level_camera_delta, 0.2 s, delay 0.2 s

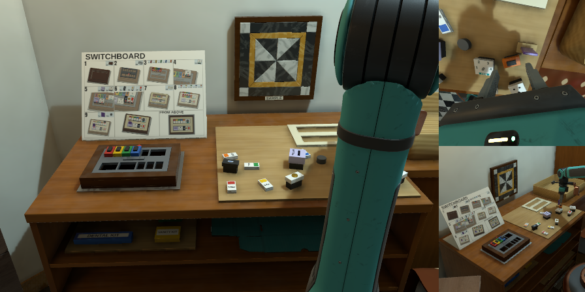R 420 446 907, -1 100 0, 92 0 39, 57. Camera 1318, 0 46 89, 100 1 0

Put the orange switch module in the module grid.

R499533501
